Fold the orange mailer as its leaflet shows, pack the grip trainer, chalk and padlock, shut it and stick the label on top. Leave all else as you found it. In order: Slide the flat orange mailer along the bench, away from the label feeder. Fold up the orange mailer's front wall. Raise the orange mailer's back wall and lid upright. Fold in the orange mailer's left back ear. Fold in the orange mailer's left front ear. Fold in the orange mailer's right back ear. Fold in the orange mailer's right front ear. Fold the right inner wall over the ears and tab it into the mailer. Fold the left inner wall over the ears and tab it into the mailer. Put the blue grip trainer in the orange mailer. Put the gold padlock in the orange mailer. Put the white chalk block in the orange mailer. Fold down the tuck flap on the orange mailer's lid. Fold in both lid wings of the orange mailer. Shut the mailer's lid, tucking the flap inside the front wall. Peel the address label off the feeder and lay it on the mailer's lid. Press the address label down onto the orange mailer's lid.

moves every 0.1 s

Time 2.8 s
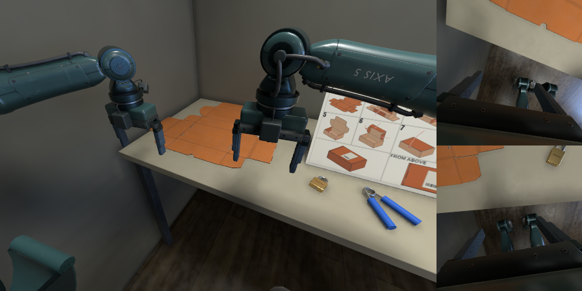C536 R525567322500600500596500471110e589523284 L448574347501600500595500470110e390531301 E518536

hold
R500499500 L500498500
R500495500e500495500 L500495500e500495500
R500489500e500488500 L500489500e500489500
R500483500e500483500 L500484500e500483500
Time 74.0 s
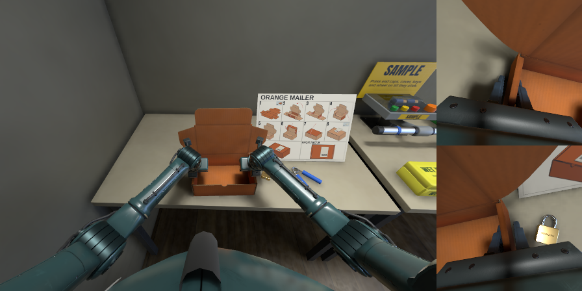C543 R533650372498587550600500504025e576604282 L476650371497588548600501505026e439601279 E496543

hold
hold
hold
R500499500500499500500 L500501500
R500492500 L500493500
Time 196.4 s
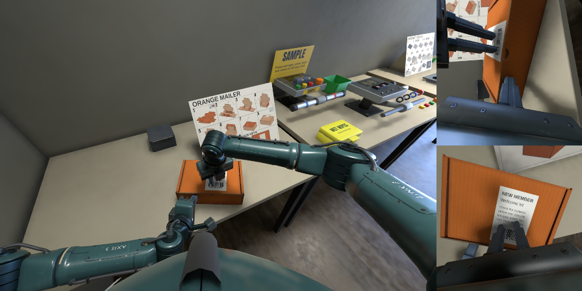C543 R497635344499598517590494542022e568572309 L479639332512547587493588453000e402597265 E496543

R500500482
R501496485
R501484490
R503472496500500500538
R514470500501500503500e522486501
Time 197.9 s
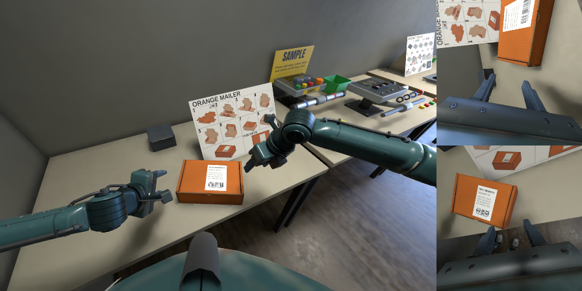C543 R529610341474593525588513545060e611562292 L455616333516564575486577438060e379571261 E496543

hold
R500500500 L500500500
hold
hold
hold
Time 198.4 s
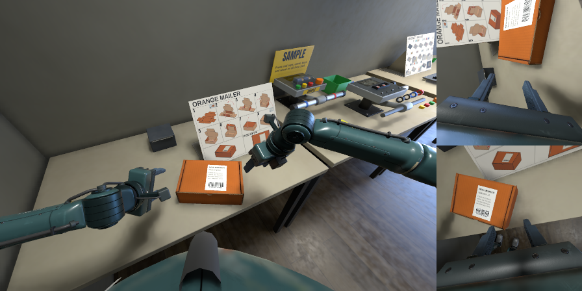C543 R529610341474593525589513545060e610562292 L455616333516564575485577437060e378570260 E496543

hold
hold
hold
hold
hold
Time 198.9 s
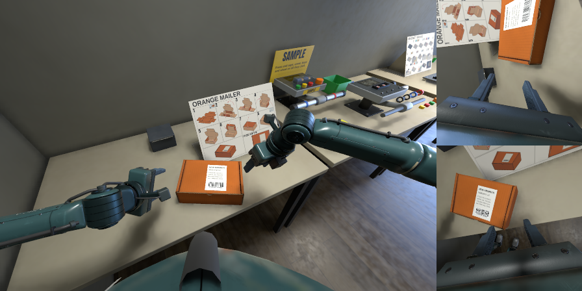C543 R529610341474593525589513545060e610562292 L455616333516564575485577437060e378570260 E496543

done
